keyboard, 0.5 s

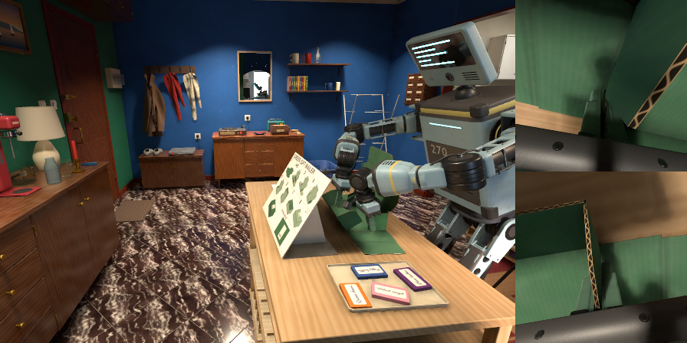R 367 502 1224, -13 99 0, -9 -1 100, 4. L 441 514 992, 28 96 2, -9 0 100, 4. Base. Camera 1351, 0 28 96, 100 1 0

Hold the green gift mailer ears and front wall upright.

R> s1 z22 L> a1 r1 s1 i1 l9 x1
